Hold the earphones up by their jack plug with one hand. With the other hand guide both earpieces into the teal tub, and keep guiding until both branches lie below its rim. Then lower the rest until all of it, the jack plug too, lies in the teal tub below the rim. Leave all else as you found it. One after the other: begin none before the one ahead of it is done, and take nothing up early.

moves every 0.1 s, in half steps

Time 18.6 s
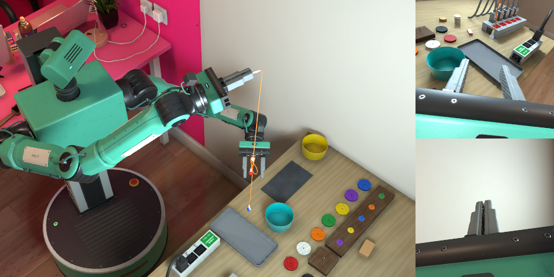C551 R530729487591479537538500407002e408799469 L538879513494527404400500506050e494909631

hold
hold
hold
hold
hold
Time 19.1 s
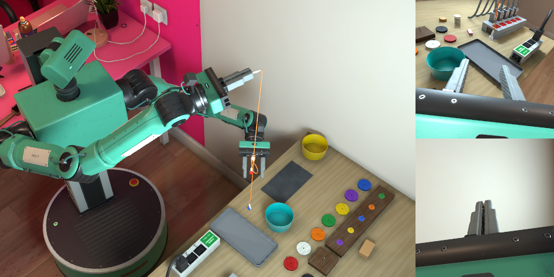C551 R530729487591479537538500407002e408799469 L538879513494527404400500506050e494909631

hold
hold
hold
hold
hold
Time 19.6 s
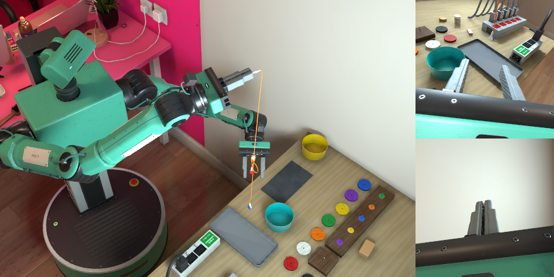C551 R530729487591479537538500407002e408799469 L538879513494527404400500506050e494909631

hold
hold
hold
hold
hold
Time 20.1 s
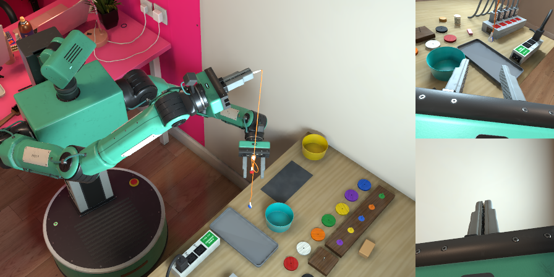C551 R530729487591479537538500407002e408799469 L538879513494527404400500506050e494909631

hold
hold
hold
hold
hold
L497482497497500499500
